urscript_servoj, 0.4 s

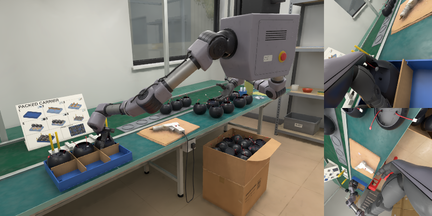R joints 16 25 95 90 -100 107, 477 -184 248, -6 98 18, 0 18 -98, 88, tips 15 -5 124, 25 98 125, 5 98 126, -15 98 122, -38 95 107. L joints 16 47 50 86 -51 -78, 470 633 59, 17 10 -98, -87 47 -11, 96, tips 16 18 121, 27 -116 120, 5 -113 120, -16 -109 120, -40 -105 101. Torso joints 540. Base. Camera -695 820 605, 86 -42 -29, -45 -89 -4
servoj([0.2727, 0.4318, 1.6529, 1.5762, -1.7372, 1.8623]) # right
rq_move(21) # right
set_thumb([0.015, -0.005, 0.124]) # right
set_index([0.025, 0.098, 0.125]) # right
set_middle([0.005, 0.098, 0.126]) # right
set_ring([-0.015, 0.098, 0.122]) # right
set_little([-0.038, 0.095, 0.107]) # right
servoj([0.2736, 0.8263, 0.8751, 1.5054, -0.8964, -1.3662]) # left
rq_move(0) # left
set_thumb([0.016, 0.018, 0.121]) # left
set_index([0.027, -0.116, 0.120]) # left
set_middle([0.005, -0.113, 0.120]) # left
set_ring([-0.016, -0.109, 0.120]) # left
set_little([-0.040, -0.105, 0.101]) # left
set_torso([0.540])
set_base([0.000, 0.000, 0.0000])

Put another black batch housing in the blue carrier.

set_little([-0.038, 0.096, 0.106]) # right
servoj([0.2778, 0.8248, 0.8646, 1.5039, -0.8977, -1.3713]) # left
set_thumb([0.016, 0.016, 0.122]) # left
set_index([0.027, -0.120, 0.115]) # left
set_middle([0.005, -0.114, 0.120]) # left
set_ring([-0.016, -0.111, 0.119]) # left
set_little([-0.041, -0.106, 0.100]) # left
set_base([0.000, 0.000, 0.0001])
